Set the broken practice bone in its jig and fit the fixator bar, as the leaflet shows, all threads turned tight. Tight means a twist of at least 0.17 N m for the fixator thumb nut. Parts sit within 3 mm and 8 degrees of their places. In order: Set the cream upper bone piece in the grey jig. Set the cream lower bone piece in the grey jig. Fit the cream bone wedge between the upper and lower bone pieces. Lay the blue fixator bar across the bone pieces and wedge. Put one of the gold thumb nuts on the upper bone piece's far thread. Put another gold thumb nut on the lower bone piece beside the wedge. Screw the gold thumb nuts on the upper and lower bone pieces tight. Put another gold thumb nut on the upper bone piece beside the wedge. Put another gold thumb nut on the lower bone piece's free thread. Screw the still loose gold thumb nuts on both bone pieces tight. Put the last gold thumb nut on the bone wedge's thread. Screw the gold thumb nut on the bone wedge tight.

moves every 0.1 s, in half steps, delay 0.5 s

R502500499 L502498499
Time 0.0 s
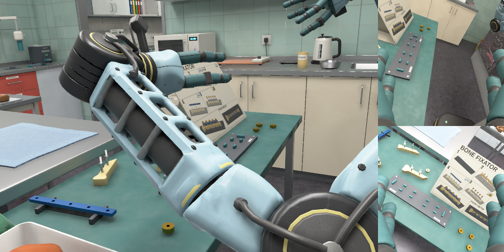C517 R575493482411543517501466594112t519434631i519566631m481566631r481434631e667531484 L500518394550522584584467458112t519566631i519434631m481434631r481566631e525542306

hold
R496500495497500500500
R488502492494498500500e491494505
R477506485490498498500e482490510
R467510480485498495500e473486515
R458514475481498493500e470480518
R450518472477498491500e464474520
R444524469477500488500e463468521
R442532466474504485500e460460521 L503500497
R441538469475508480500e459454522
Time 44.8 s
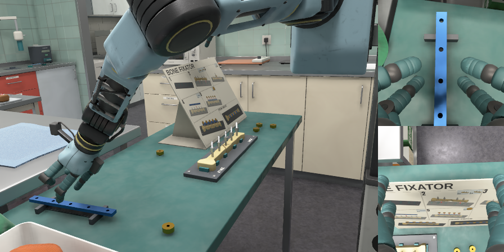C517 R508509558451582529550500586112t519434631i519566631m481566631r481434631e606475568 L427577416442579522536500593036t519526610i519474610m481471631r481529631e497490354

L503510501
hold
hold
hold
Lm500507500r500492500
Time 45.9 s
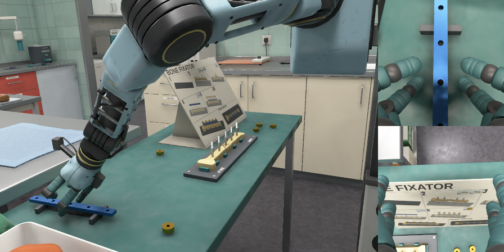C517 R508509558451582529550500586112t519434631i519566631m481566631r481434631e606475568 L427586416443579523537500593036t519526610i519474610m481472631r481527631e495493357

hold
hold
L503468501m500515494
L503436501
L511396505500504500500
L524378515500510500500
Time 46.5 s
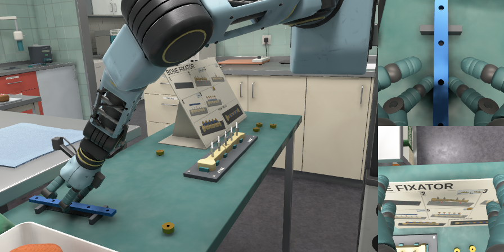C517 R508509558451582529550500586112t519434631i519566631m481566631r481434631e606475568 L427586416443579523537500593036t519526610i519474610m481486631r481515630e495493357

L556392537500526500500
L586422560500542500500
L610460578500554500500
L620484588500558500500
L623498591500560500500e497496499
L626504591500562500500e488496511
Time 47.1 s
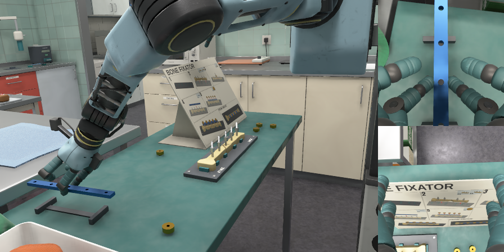C517 R508509558451582529550500586112t519434631i519566631m481566631r481434631e606475568 L428572416443579524538500592036t519526610i519474610m481486631r481515631e499489351

L626504591502562499500
L628506590502562499500
L628506590502562499500
L629506592500562500500
L627504593499562498500
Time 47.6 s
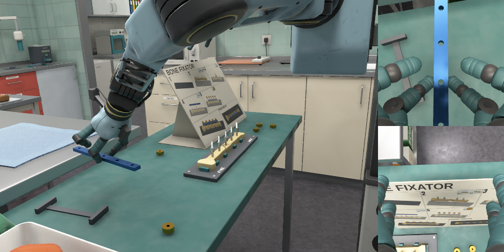C517 R508509558451582529550500586112t519434631i519566631m481566631r481434631e606475568 L448563432454579541567501574036t519526610i519474610m481486631r481515631e504487346

L627504593499562498500
L626504591501562497500
L629504592502562499500
L629504592502562499500
L629504592502562499500
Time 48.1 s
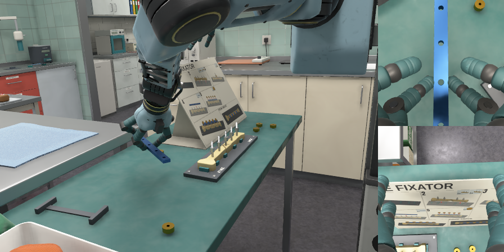C517 R508509558451582529550500586112t519434631i519566631m481566631r481434631e606475568 L474564451475579557592501539036t519526610i519474610m481486631r481515631e499487351

L626504591501562497500
L622504589499560498500
L611504579500554500500e480486639
L595502569500546500500
L563500544502530499500
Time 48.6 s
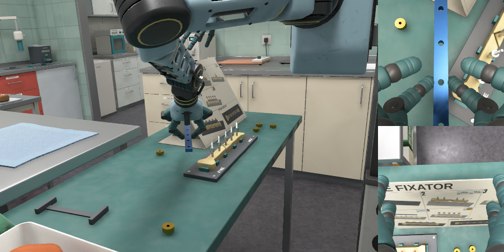C517 R508509558451582529550500586112t519434631i519566631m481566631r481434631e606475568 L500565470501579561600501497036t519526610i519474610m481486631r481515631e488488368

L534500523502516499500
hold
hold
hold
hold
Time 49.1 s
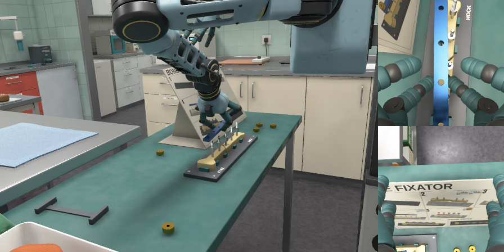C517 R508509558451582529551500586112t519434631i519566631m481566631r481434631e606475568 L524566487526579555591500458036t519526610i519474610m481486631r481515631e482487395

hold
hold
L501498494
hold
hold
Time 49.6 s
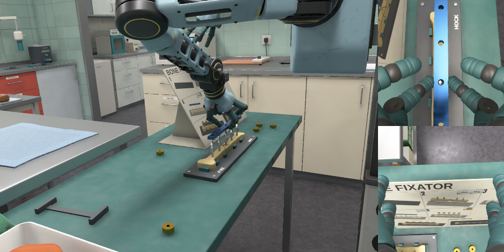C517 R508509558451582529550500586112t519434631i519566631m481566631r481434631e606475568 L528566490530579554587500452036t519526610i519474610m481486631r481515631e482486401

hold
hold
L500508500
L501516502498502501500
L501518502
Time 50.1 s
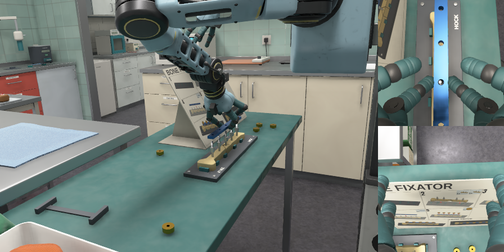C517 R508509558451582529550500586112t519434631i519566631m481566631r481434631e606475568 L528566490530579554587500452036t519526610i519474610m481486631r481515631e482486400

L500516500
L501514497
L501516497
L502518496
L502520499
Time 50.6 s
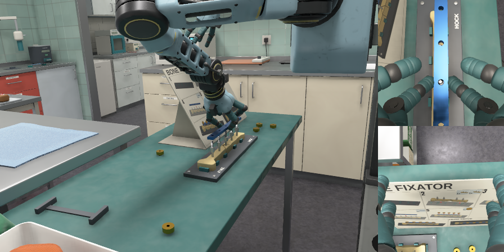C517 R508509558451582529550500586112t519434631i519566631m481566631r481434631e606475568 L528567490530579553587500451036t519526610i519474610m481486631r481515631e482487401

L502520499
L502516499
L502510496
hold
hold
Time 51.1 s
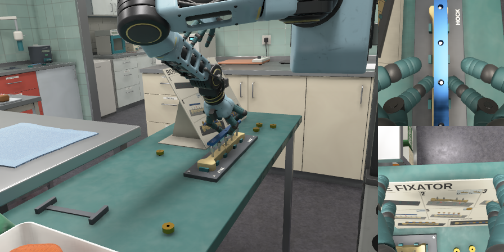C517 R508509558451582529550500586112t519434631i519566631m481566631r481434631e606475568 L528571491530579553587500451036t519526610i519474610m481486631r481515631e482489402

hold
Lm500496500r500505500
Lm500489499r500511499
L502500499m500491499r500509499
L502500499m500489499r500511499
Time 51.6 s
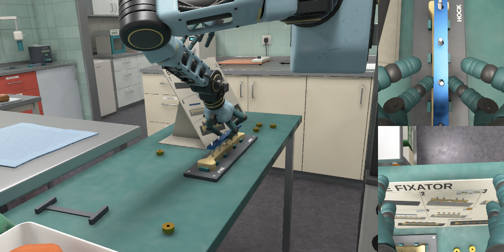C517 R508509558451582529550500586112t519434631i519566631m481566631r481434631e606475568 L528574491530579553587500451036t519526610i519474610m481486631r481515631e482491403

Lm500492500r500508500
Lm500495501r500505501
Lr500502501
Lr500500501
hold
hold
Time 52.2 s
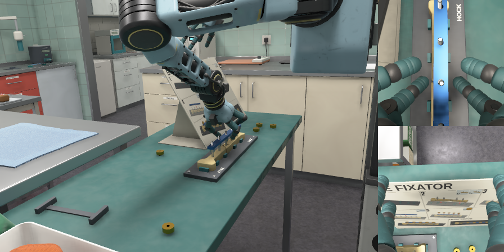C517 R508509558451582529550500586112t519434631i519566631m481566631r481434631e606475568 L528574491530579553587500451036t519526610i519474610m481476630r481524630e482491403

R515516480498526497500t500512500i500488500m500488500r500512500 L482482473492476503500
R528536462494554492500 L463464448483450507500
R542558440491584489500t500511500i500489500m500489500r500511500 L439444420474422508500
R550570428488600489500t500510499i500490499m500490499r500510499 L425434406468406507500e502478414
R557578423483610490500t500511498i500490499m500490499r500510499e407506483 L416428400466396503500e506462426
R561582425482614491500t500511494i500489496m500489496r500511496e409516479 L413426399463392498500
R560582428481616493500t500515485i500488488m500488488r500512488e422516480 L413424399462392494500
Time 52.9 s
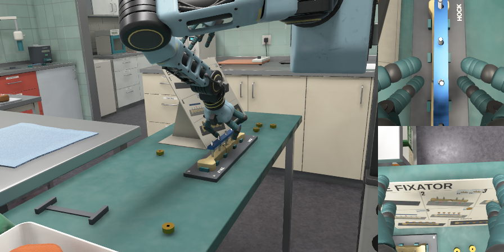C517 R509509558452582530553500585111t519437632i519564632m481564632r481436632e606475568 L528574490529580553588499453036t519526610i519474610m481471631r481528631e482491402

R562584432481618496500t500516483i500483482m500483482r500517482e436514480 L412426398463392488500
R565582442478618500500t500512486i500486484m500486484r500514484e466518489 L413428395466392482500
R569582459479618505500t500503497i500492493m500492493r500508493 L416438390468390478500
R574582484480618506500t500505497i500492497m500492497r500508497 L430466381477386477500
R577582511482618509500t500502498i500497497m500497497r500503497 L445500371483384478500
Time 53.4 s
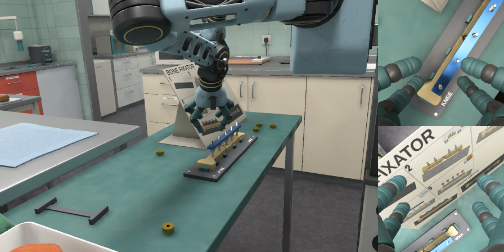C517 R519524545484589543594501533073t519456629i519546630m481546630r481454630e590476566 L512561472496591541599498515036t519526610i519474610m481471631r481528631e483487384

R581584535485618513500t500506497i500491496m500491496r500509496 L463536366489386483500
R584584547487616516500t500512493i500481488m500481488r500519488 L476562364492390488500
R585582551491616518500t500501499i500499499m500499499r500501499 L485576366496394491500
R586582553493616519500t500497500i500505500m500505500r500495500 L487580366497396492500
R586582553497616521500t500492503i500511504m500511504r500489504 L487580366500396493500
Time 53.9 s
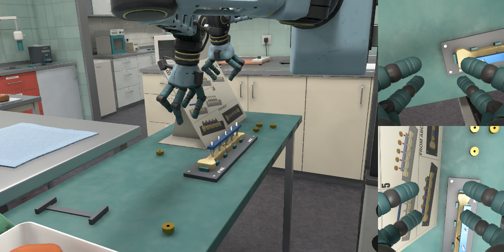C517 R533541534515595529587501451040t519472614i519528614m481528614r481472614e585481565 L494548449487599512560498580036t519526610i519474610m481471631r481528631e488480369

R585582551500616522500r500493502 L486582365500396493500
R584580550505612521500i500504501m500504501r500496501 L487580366501398494500
R582576546507608517500 L487578369501402494500
R574568542508598516500 L489570382502410496500
R562558535509584513500 L491560400503424498500
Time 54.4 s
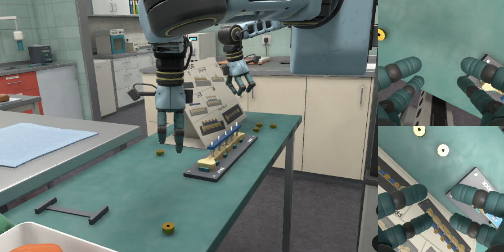C517 R550559542518598504522500402025t519478609i519519609m481519609r481481609e609489569 L488559422494600500485499599036t519526610i519474610m481471631r481528631e502486348

R540538524507556507500 L494538434502450499500
R522520512 L498520465500474500500
R508506504
hold
hold
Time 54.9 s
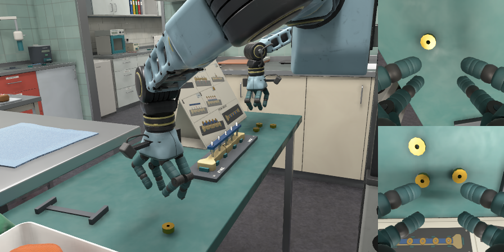C517 R566576552504600497445500417036t519474611i519526611m481526611r481474611e633489564 L485576395500600499424500564036t519526610i519474610m481471631r481528631e519487336

L502498499
hold
Rm500494504r500506504
hold
Rm500494504r500506504
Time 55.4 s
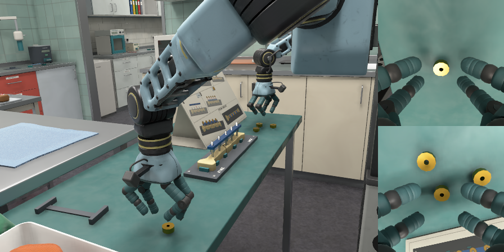C517 R571581555500600500426500433036t519474611i519526611m481526611r481474611e637488562 L484581387500600500411500546036t519526610i519474610m481471631r481528631e523487334

Rm500494504r500506504
Rm500493503r500507503
Rm500493503r500507503
Rm500495503r500505503
Rm500498504r500502504
Rm500501504r500499504
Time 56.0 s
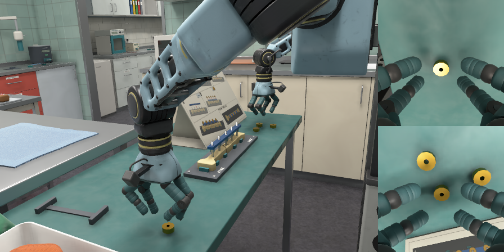C517 R571581555500600500426500432036t519474611i519526611m481521615r481479614e637488562 L484581387500600500411500546036t519526610i519474610m481471631r481528631e523487334

Rm500503504r500497504
Rm500504504r500496504
Rm500504504r500496504
Rm500505504r500495504
Rm500505504r500495504
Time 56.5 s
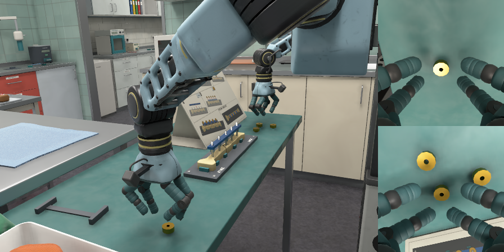C517 R571581555500600500426500432036t519474611i519526611m481514619r481486619e637488562 L484581387500600500411500546036t519526610i519474610m481471631r481528631e523487334

Rm500505504r500495504
R502508499m500505503r500495503 L502508499
R502526499m500506503r500494503 L501524502
R502538499 L501536502
R502542499499500503500 L501540502501502502500
R502536499 L502536499
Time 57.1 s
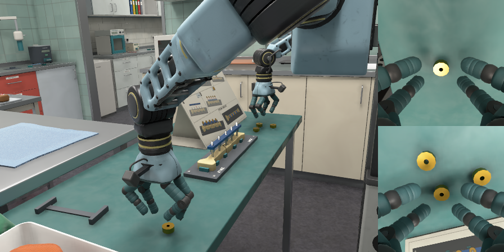C517 R571581555500600500426500432036t519474611i519526611m481522627r481478627e637488562 L484581387500600500411500546036t519526610i519474610m481471631r481528631e523487334

R503528498 L503526501
R502518499 L503516501
L503508501500500500500
hold
L502500499
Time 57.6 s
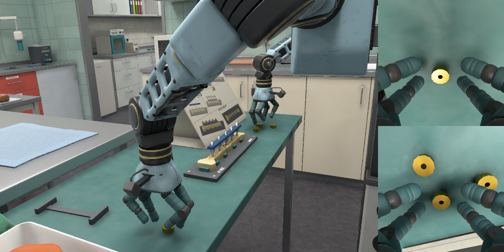C517 R571587555500600500426500432036t519474611i519526611m481528631r481472631e635489563 L484587387500600500411500546036t519526610i519474610m481471631r481528631e520487335

hold
hold
Lm500510501r500490501
Lm500511501r500489501
Lm500511500r500488500
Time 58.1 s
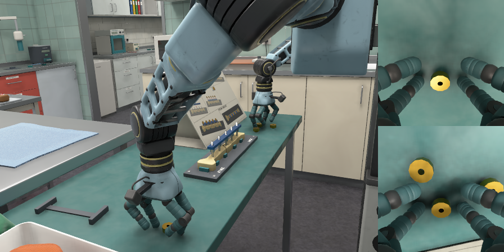C517 R571590555499600500426499432036t519474611i519526611m481528631r481472631e633490564 L484590387500600500411500546036t519526610i519474610m481471631r481528631e517488337

Lm500513499r500487498
Lm500513498r500486497
Lm500514497r500486496
Lm500514496r500486496
Lr500486496
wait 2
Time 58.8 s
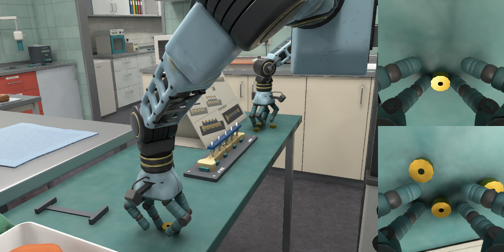C517 R571590555499600500426499432036t519474611i519526611m481528631r481472631e633490564 L484590387500600500411500546036t519526610i519474610m481481632r481518632e517488337

Rm500490501r500510501
Rm500489501r500511501
Rm500489500r500511500
Rm500487499r500513499
Rm500486498r500513498
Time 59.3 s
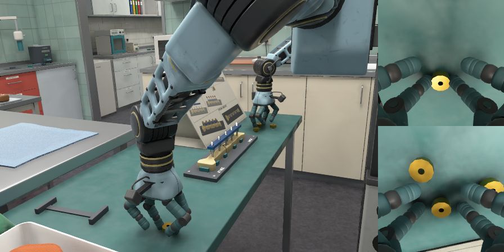C517 R571590555499600500426499432036t519474611i519526611m481528631r481472631e633490564 L484589387500600500411500546036t519526610i519474610m481482633r481517633e517488336

Rr500513497
hold
Rm500487496r500514496
hold
hold
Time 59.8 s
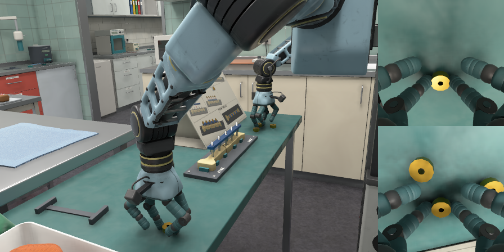C517 R571590555499600500426499432036t519474611i519526611m481518632r481481632e633490564 L484589387500600500411500546036t519526610i519474610m481482633r481517633e517488337

R502468499 L502486499
R502432499 L502470499
R499390496500492500500 L502454499
R501370490500478500500 L503442498
R492382477500442500500 L503432501
R482410466502406499500 L501424502
R474448455502378499500 L501422512500496500500
